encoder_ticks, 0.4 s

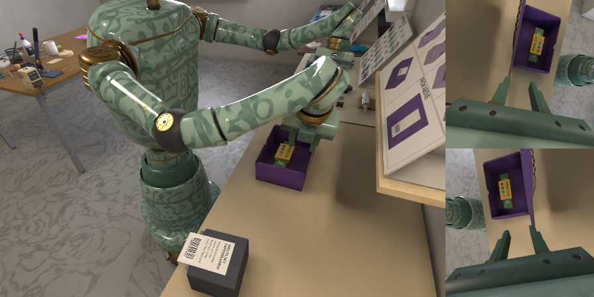R joints 88 25 -53 64 133 -133 -8, 612 -166 962, -11 34 -93, 99 8 -9, 40. L joints 83 20 -40 64 129 -143 3, 616 159 961, -9 -34 -94, -100 0 10, 39. Torso joints 243. Base. Camera 668 -688 1360, -37 69 -63, 90 42 -7
3050,2329,1445,2772,3566,538,1954,40,2992,2272,1589,2774,3519,417,2082,39,243,0,0,2048

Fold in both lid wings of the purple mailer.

3078,2251,1469,2605,3496,540,1851,40,3029,2219,1595,2636,3435,467,1941,39,243,0,0,2048
